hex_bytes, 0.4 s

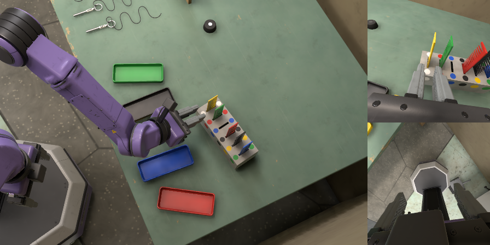R -315 882 173, 0 100 0, -14 0 -99, 94. L 45 1009 374, 71 50 49, 57 0 -82, 19. Camera 1098, 1 94 33, 100 -1 0

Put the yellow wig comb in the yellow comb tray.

8008008008008008000008807FE906800800800CBB
